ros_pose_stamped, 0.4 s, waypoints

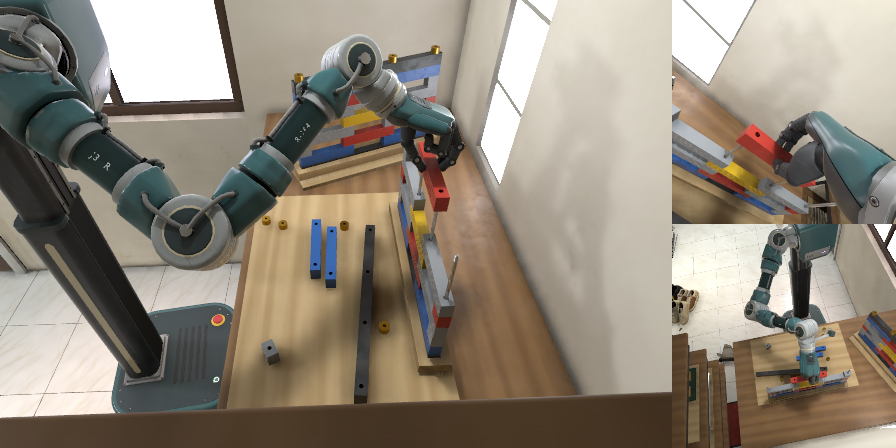R 668 -234 305, 16 -15 -98, 98 -11 18, 18, tips 15 32 124, 24 64 125, 6 64 125, -11 43 56, -22 42 51. Base. Camera 417 -797 743, 11 71 -70, 99 -17 -2
pose: {position: {x: 0.6683, y: -0.2336, z: 0.3051}, orientation: {x: 0.745, y: 0.658, z: 0.011, w: 0.108}}
gripper: {position: 0.0175}
thumb: {thumb_x: 0.0150, thumb_y: 0.0316, thumb_z: 0.1236}
index: {index_x: 0.0236, index_y: 0.0640, index_z: 0.1251}
middle: {middle_x: 0.0061, middle_y: 0.0643, middle_z: 0.1248}
ring: {ring_x: -0.0106, ring_y: 0.0429, ring_z: 0.0560}
little: {little_x: -0.0224, little_y: 0.0421, little_z: 0.0510}
base: {forward: 0.0000, left: 0.0000, turn_left: 0.000}

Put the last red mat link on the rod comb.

pose: {position: {x: 0.6683, y: -0.2336, z: 0.2501}, orientation: {x: 0.745, y: 0.658, z: 0.010, w: 0.108}}
gripper: {position: 0.0027}
thumb: {thumb_x: 0.0163, thumb_y: 0.0463, thumb_z: 0.1187}
index: {index_x: 0.0226, index_y: 0.0564, index_z: 0.1230}
middle: {middle_x: 0.0058, middle_y: 0.0576, middle_z: 0.1224}
ring: {ring_x: -0.0099, ring_y: 0.0423, ring_z: 0.0565}
little: {little_x: -0.0220, little_y: 0.0421, little_z: 0.0509}
base: {forward: -0.0006, left: -0.0003, turn_left: 0.000}
